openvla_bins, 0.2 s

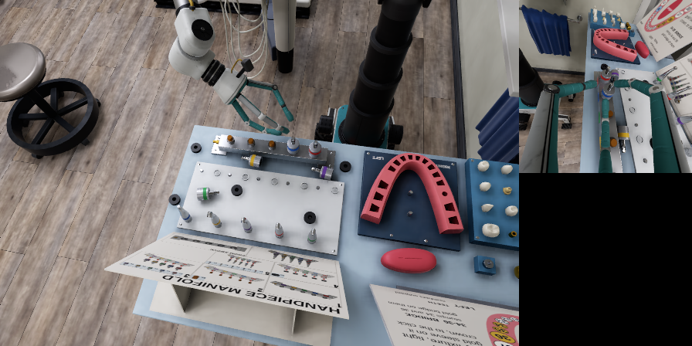R 63 -119 917, 79 55 29, -52 84 -16, 40, tips 0 -26 200, 23 13 199, -23 13 199. Base. Camera 868, -8 -45 -89

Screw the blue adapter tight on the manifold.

130 129 126 79 72 108 57 128 128 128 128 128 128 128 128 128 128 128 128
